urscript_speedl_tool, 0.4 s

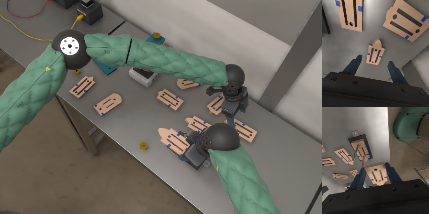R 100 840 318, -28 93 23, -64 0 -77, 55. L 302 947 490, 30 93 -22, 58 0 81, 75. Camera 1879, 1 87 49, 100 -2 0

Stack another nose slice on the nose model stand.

speedl(in_tool([0.055, -0.137, 0.017, 0.02, 0.10, 0.00]), a=5) # right
rq_move(151) # right
speedl(in_tool([0.000, 0.001, 0.001, 0.00, 0.00, 0.00]), a=5) # left
rq_move(81) # left
